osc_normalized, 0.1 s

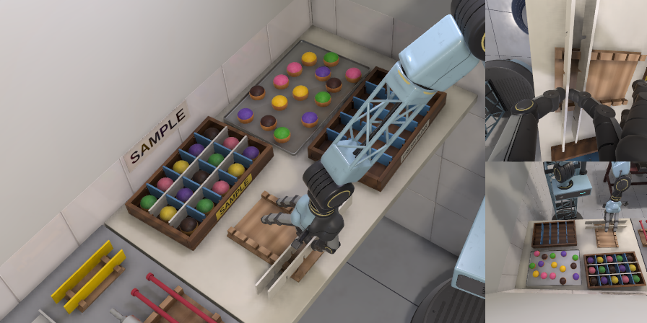R 500 264 67, 20 -4 -98, 96 -18 21, 0, tips 0 -12 175, 30 118 162, 0 11 177, -30 119 162. Base. Camera 39 1065 1508, 39 -51 -77, -87 -48 -13

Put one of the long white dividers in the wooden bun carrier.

[0.006, -0.020, 0.113, 0.000, 0.000, 0.000, 1.00, 0.000, 0.000, 0.000, 0.000, -0.014, 0.012, 0.000, 0.000, 0.000, 0.000, -0.011, 0.010, 0.000, 0.000, 0.000]
